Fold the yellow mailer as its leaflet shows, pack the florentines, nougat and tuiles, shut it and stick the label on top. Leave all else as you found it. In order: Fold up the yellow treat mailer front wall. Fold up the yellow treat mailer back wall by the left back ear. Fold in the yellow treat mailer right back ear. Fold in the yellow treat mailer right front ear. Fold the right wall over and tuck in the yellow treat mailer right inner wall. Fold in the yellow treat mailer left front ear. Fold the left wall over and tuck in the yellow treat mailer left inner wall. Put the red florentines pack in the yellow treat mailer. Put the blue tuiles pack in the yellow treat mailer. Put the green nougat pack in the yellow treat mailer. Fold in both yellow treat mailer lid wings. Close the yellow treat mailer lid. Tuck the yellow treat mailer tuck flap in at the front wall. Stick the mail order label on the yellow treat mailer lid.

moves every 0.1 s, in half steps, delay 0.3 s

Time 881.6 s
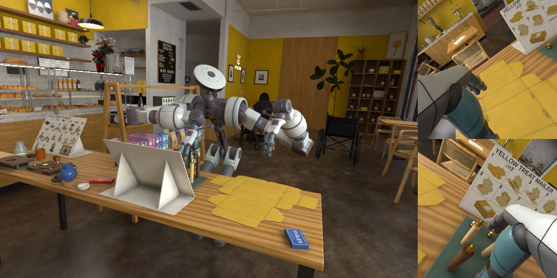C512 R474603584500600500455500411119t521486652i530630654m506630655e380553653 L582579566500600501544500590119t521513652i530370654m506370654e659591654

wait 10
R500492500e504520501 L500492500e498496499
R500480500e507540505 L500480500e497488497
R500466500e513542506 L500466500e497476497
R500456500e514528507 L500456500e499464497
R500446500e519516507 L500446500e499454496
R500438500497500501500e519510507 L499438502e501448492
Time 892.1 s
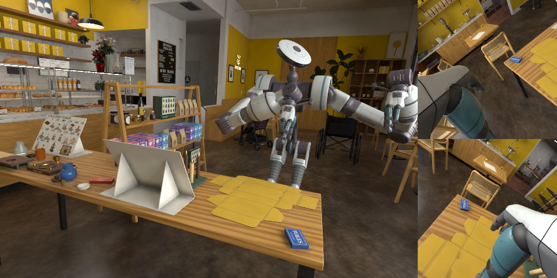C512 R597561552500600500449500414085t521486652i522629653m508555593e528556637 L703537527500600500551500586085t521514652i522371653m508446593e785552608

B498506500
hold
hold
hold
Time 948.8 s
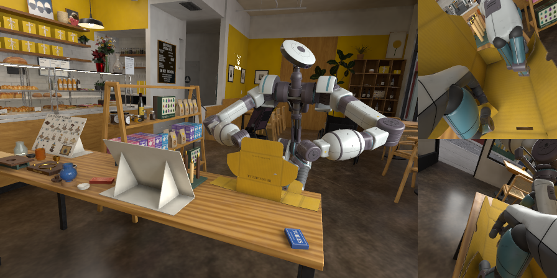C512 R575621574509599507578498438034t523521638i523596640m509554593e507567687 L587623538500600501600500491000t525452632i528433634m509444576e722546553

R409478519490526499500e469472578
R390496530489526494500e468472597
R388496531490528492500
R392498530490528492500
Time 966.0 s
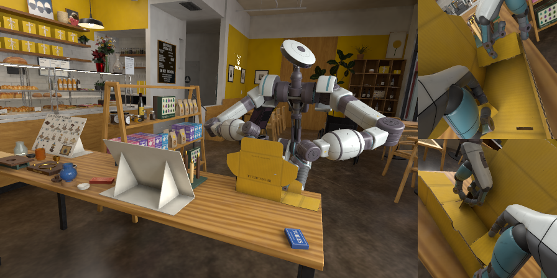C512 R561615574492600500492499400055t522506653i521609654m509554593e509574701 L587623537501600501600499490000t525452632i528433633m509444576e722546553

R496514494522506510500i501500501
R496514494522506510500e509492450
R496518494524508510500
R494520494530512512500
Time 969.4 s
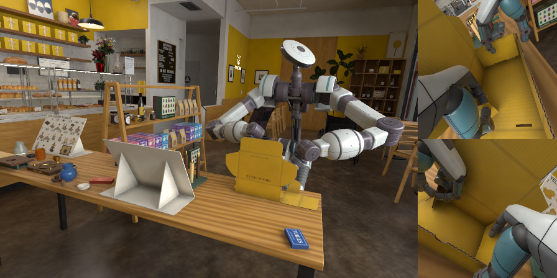C512 R556616575495600501453498412055t521506653i520608654m509554593e512577697 L587623538501600501599499490000t525452632i528433633m509444576e721546552

hold
R493504495502500501500
R486506491502496501500
R484506490503496499500
hold
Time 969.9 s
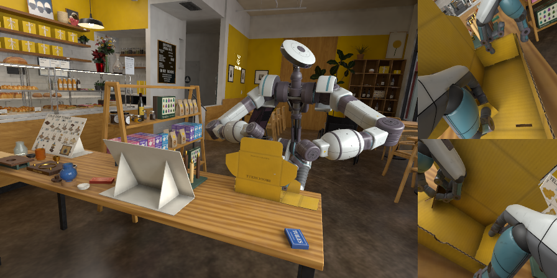C512 R556616575495600500453498412056t521506653i521610655m509554593e512577697 L587623538501600501599499490000t525452632i528433633m509444576e721546552

R493504495
hold
R492504497
Ri498502499
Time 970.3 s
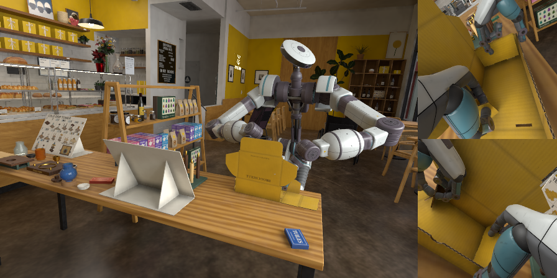C512 R554617574495600501455499411056t521506653i522609655m509554593e511576697 L587623538501600501599499490000t525452632i528433633m509444576e721546552

hold
Rt500501500i497502499
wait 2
R494506498503500503500i497502500
R492508497509498505500
R491510497511498506500i496502500
R491510497511502504500
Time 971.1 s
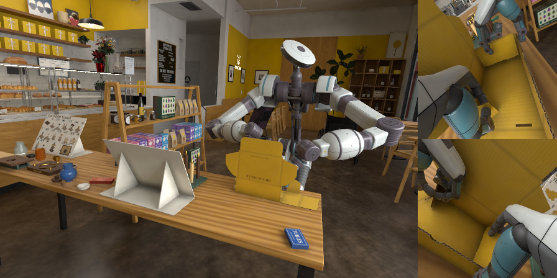C512 R554617574496600501455499410056t521506653i522610654m509554593e511576697 L587623538501600501599499490000t525452632i528433633m509444576e721546552

R492510499508506501500i497502499
R489510500505508498500
R489510500501508496500
R489510500501506496500
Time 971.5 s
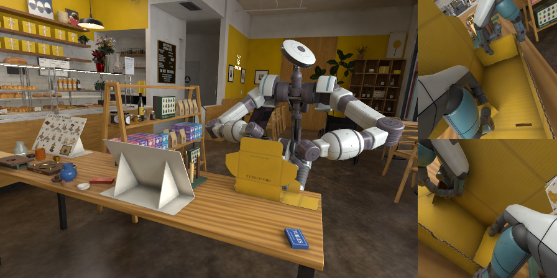C512 R554617574492600506458502409056t521506653i521611655m509554593e511576694 L587623538501600501599499490000t525452632i528433633m509444576e721546552

R489508500501506496500i497500500
hold
Ri497499500
hold
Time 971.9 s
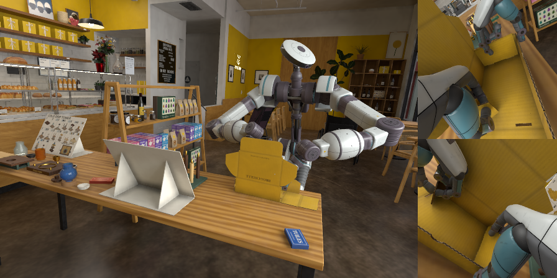C512 R554617574494600506456503410056t521506653i522611654m509554593e512576694 L587623538501600501599499490000t525452632i528433633m509444576e721546552

hold
R489512500t500502500i499497500
R487514500m500500499
R488516498504504501500i499498500m500500497
R490516499t500503500i499498500
R490516499504504501500m500500497
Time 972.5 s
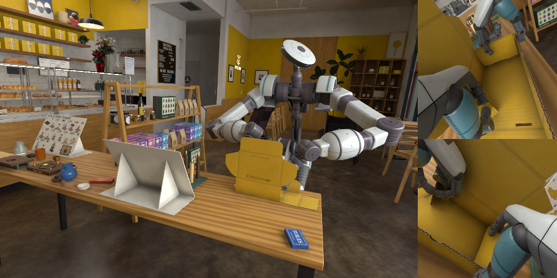C512 R554617574495600506455503411056t521506653i522610655m509554593e512576695 L587623538501600501599499490000t525452632i528433633m509444576e721546552

R489518500503504503500
R489518500505504504500
R491520501505504504500
R491522501505504504500 L500522500
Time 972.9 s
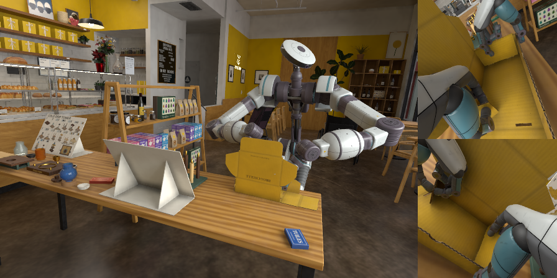C512 R553618574494600507455503411055t521506653i524609655m509555589e512577694 L587623538501600501599499490000t525452632i528433633m509444576e721546552

R491524501505504504500 L497514497
R491528501508504503500 L496506494
R491530501 L494500492
R493530502 L494500492
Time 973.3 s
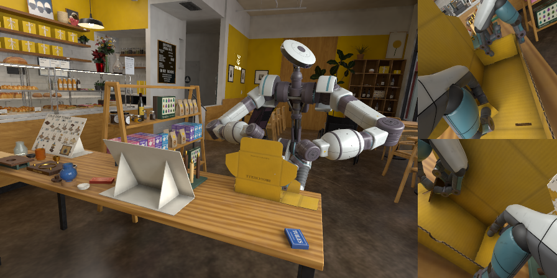C512 R553619574491599507455502411055t521505653i524608655m509555589e512577694 L587623538501600501599499490000t525452633i528433634m509444576e721546552

R493532502
hold
R492528504506502496500
hold
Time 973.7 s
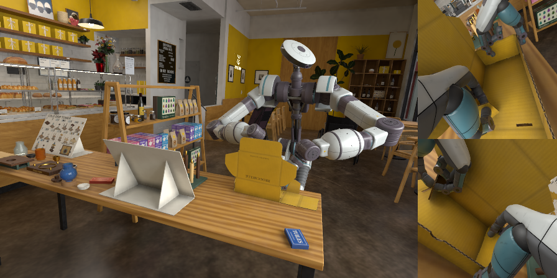C512 R553619574488599507454501411055t521505653i523607655m509554588e513577692 L587623537501600502599499490000t526452633i528433634m509444578e721546552

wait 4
L498502499
hold
hold
hold
R494526504509502499500
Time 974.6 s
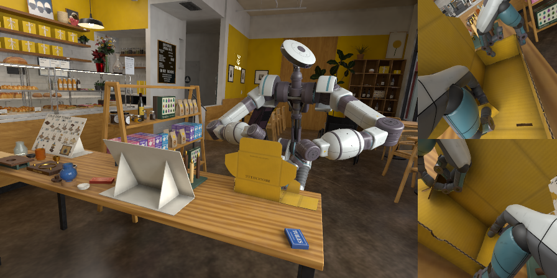C512 R553619574488599507454501411055t521505653i523607655m509554588e513577692 L587623537501600502599499490000t526452633i528433634m509444578e721546552

R494526504510502501500
R492524504511502504500
R492524504511502506500
R492524506513502506500
R492526506511502506500t500504500i498499500
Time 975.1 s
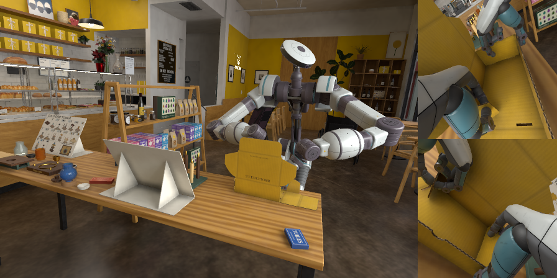C512 R553619574486599508454501411055t521506653i523607655m509554588e513577691 L587622537501600502599499490000t526452633i528433634m509444578e721546552

R492526504509502503500
R495524502508504501500t500503500i499498500m500500499
R497522503t500499500i499501500m500499505
R496524505505502498500i500501500
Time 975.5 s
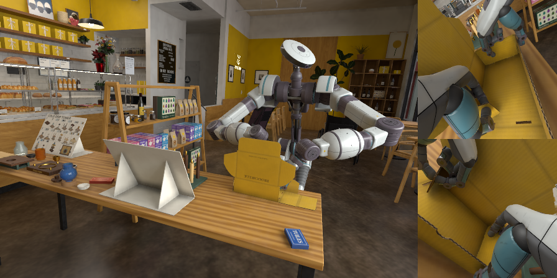C512 R552620574479597512454501411053t521508653i522608655m509554588e514577689 L587622537501600502599499490000t525452633i528433634m509444578e721546552

Rt501499500m500500505 L499506496500498500500
R492514504m500502504
hold
hold
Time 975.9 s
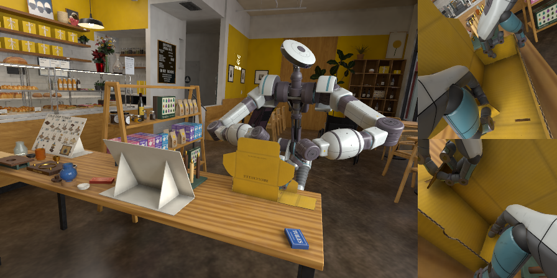C512 R552622574477596515454502411051t521508653i521607655m508553592e515578687 L586622538501600502599499489000t525452633i528433634m509443578e721546552

R500500500500500500500m500501500 L500500500500500500500
hold
Rm500500499
Ri499500499m500499498
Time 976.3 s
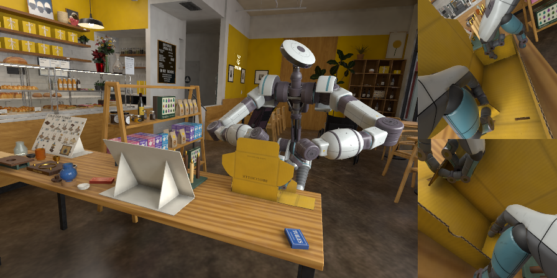C512 R551623575478596515454503411053t522508653i522608655m508555595e515578687 L586622537501600501599499489000t525452633i528433634m509443578e720546552

R500502500
hold
R497504501501502498500
R497506503
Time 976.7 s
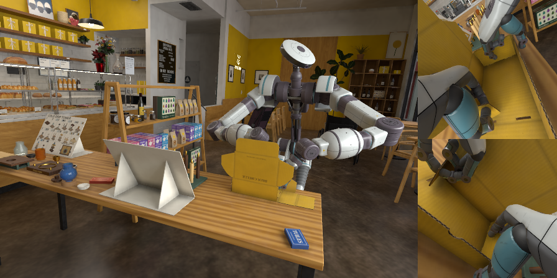C512 R551623574477596515454503411053t522508653i522608655m508555594e515578687 L586622538501600501599499489000t525452633i528433634m509444579e720545552

R497506503501502498500
Ri499499501
R499504502 L501504498
hold
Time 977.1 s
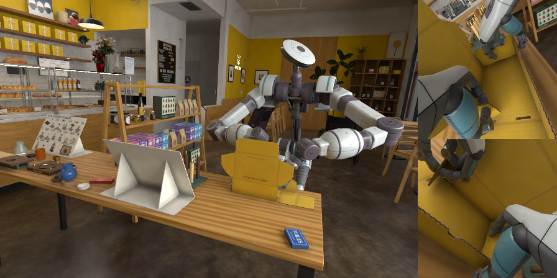C512 R551623575478596515454504412053t522508653i521608654m508554593e515578688 L586622537501600501599499489000t525452633i528433634m509444579e720545552

Ri500499500
R498502499503494499500 L502508501
R495498496505482498500 L504514501
R493496495507474498500 L505520504
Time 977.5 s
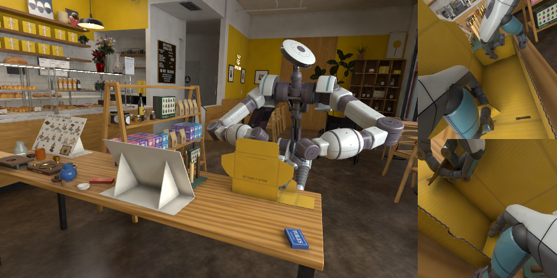C512 R551623575478596516453504412053t522508653i521608655m508554593e515578688 L586622537501600501599499489000t525452633i528433634m509444579e720545552

R494494494509470499500 L505524504
R496490492506476496500 L506526502
R494484492498486493500i500501500 L507528498
R494482494489496490500
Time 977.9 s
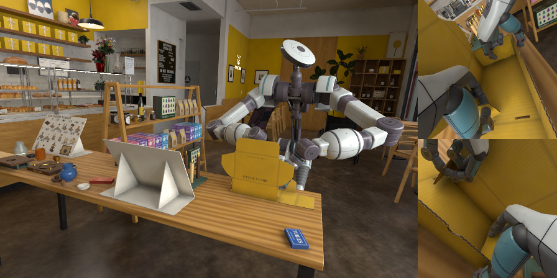C512 R551622574477596516463507407052t522508653i521607655m508554593e513576689 L586622538501600501599499489000t525452633i528433634m509444578e721546552

R492480497484504486500 L506526496
R492484499482508485500e488498540
R491488501482508485500
R492496499486508487500
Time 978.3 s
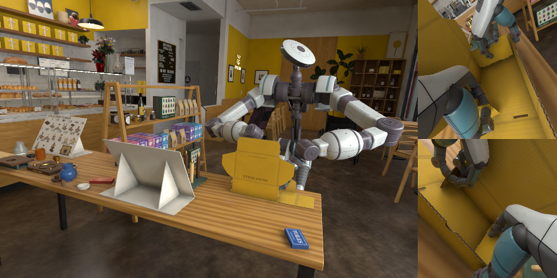C512 R550619573479597512474507404053t522508653i521607655m508554593e510573691 L586623538501600499599499489000t525452633i528433634m509443577e721546553

R492502499494510487500
R495504496499508491500i500500499
hold
R497504497
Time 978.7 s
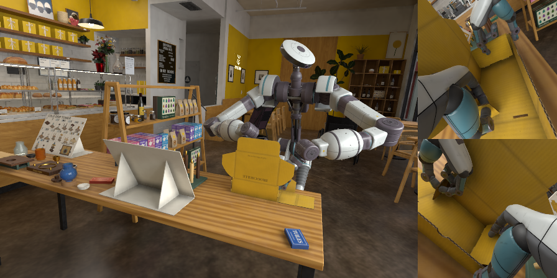C512 R549616574489599502469498405053t522507653i521608655m508554593e508573699 L586623538501600499599499489000t525452633i528433634m509443576e721546553

hold
hold
Ri499500501
L506528496
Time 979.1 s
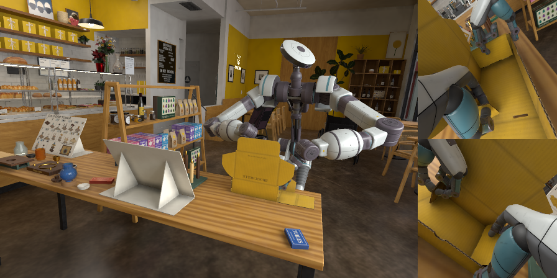C512 R549617574494600501466499406053t522507653i522608654m508554593e508573700 L586623538501600499599499489000t525452633i528433634m509443576e721546553

Ri499499501 L506532496
L506538496
L506540496
L506540496
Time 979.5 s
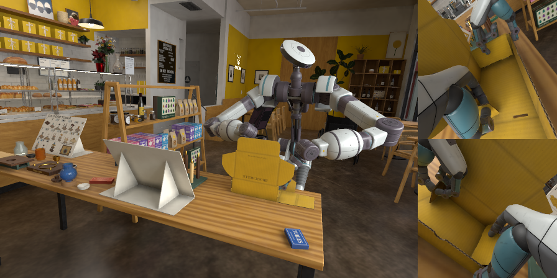C512 R549617574493600501466499406053t522507653i522608655m508554593e508573700 L586623538501600499599499489000t525452633i528433634m509443576e721546553

hold
Ri499499499
L508540496
hold
Rt500502500i499498500
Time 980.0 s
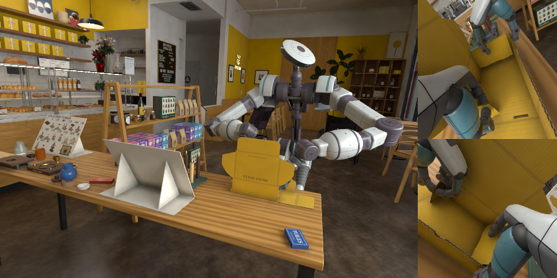C512 R549617574493600501466499406053t522507653i522608655m508554593e508573700 L586623538500600499599499489000t525453632i528434633m509443576e721547553

R494504494502498501500 L508542496
R491506490502496501500t500505500i500494500m500500499
R491506490504498499500t500509500i501490500m500500496
R492506493t500513500i501487500
R494506494505504498500t500510500i500492500m500500496
R494506494505508498500t500508500m500500496
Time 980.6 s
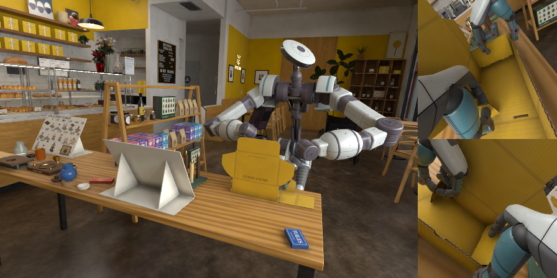C512 R548617574493600501468499405052t522508653i522607654m508554593e508573700 L586623538500600499599499489000t525453632i528434633m509443576e721547553

R492506493504512499500t500504500i499500500m500500496
R491506495504514499500t501502500i499501500m500500496 L508544496
R491506495504514499500t501501500i498502500
R489506496504512499500m501500500
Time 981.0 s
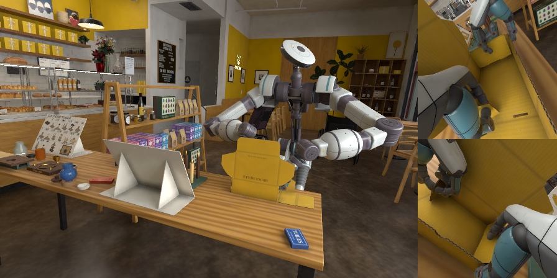C512 R548617574494600504466502406043t521514653i523599655m508554588e508573699 L586623538500600499599499489000t525453632i528434633m509443576e721547553

Rt501500500i497502499m500500502
R489508496502506501500i497503499m500500503
Rm500500504
R489506496t500499500i497503500
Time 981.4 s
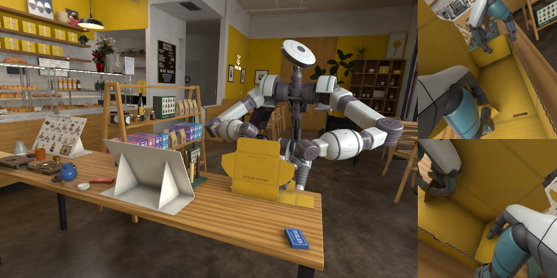C512 R548617574495600506460503408043t521513653i524600655m509554584e509574697 L586623538500600499599499489000t525453632i528434633m509443576e721547553

Rm500500503
Ri497503500m500500505
R488506498t500498500i497504500
R498506495500500500500
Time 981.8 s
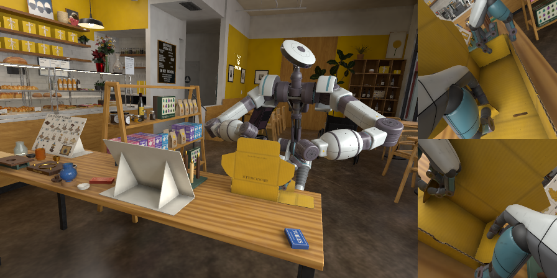C512 R548617573495600505459503409044t521513653i524601654m509554588e510574697 L586623538501600499599499489000t525453632i528434633m509443576e721547553

Ri496504500
Ri495503500
Ri496503500
hold
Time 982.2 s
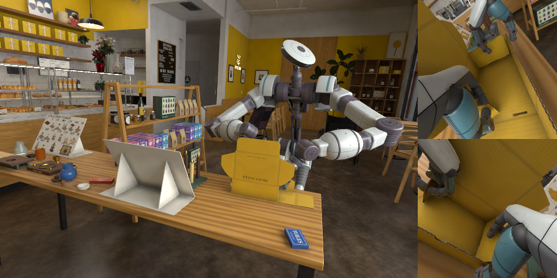C512 R548617574495600505460503409047t521512653i524603655m509554593e509574698 L586623538500600499599499489000t525453632i528434633m509443575e721547553

Ri497503500
hold
R489506496504504499500i497503499
R484506497504506499500
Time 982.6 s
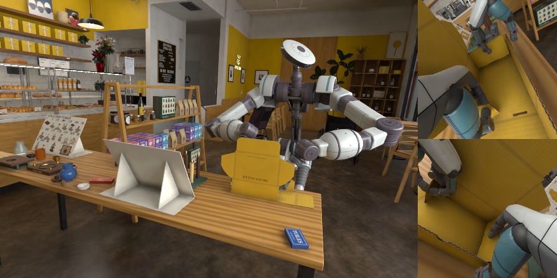C512 R548617573496600505460503408048t521511653i521604655m509554593e510574698 L586623538500600499599499489000t525453632i528434633m509443575e721547553

R484508497
hold
R489506496
R489506496
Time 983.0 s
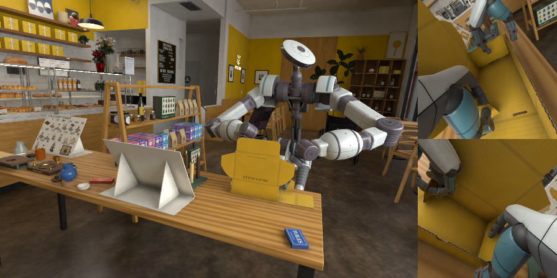C512 R547617573496600506459504409049t521511653i521606655m509554593e510574697 L586623538501600499599499489000t525453632i528434633m509443575e721547553

hold
R491504495501500503500t500497500i497504500
R498502493500486506500i497505500
R503500491499474508500
R505500487499468508500t500496500i497506499
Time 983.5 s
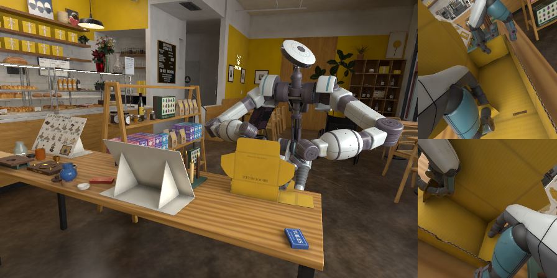C512 R547617573496600506459504409049t521511653i522606655m509554593e510574697 L586623538501600499599499489000t525453632i528434633m509443575e721547553

R504500482498472506500t500496500i499505499
R499502478499482502500t500493500i501505500
R495504479500490500500i502502500
R494506481500494500500
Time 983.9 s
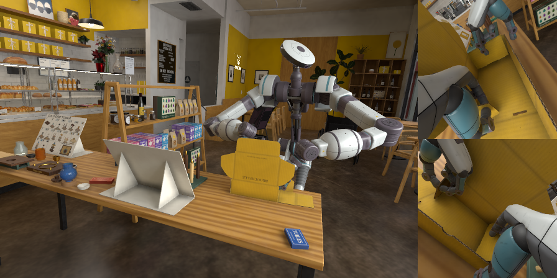C512 R548617572490599504476502403056t521507653i519612654m509554593e508572698 L586623538500600499599499489000t525453632i528434633m509443575e721547553

R493504483
R493504485
R492504487501502498500
R493506491501508496500
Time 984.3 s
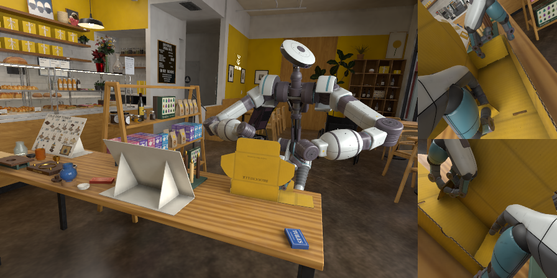C512 R547617569489599503483501401063t521501653i521615654m509554593e507571697 L586623538501600499599499489000t525453632i528434633m509443575e721547553

R489506494502514494500t500501500
R489506496502518494500e501502496
R487506495502518494500
R489506496502516494500
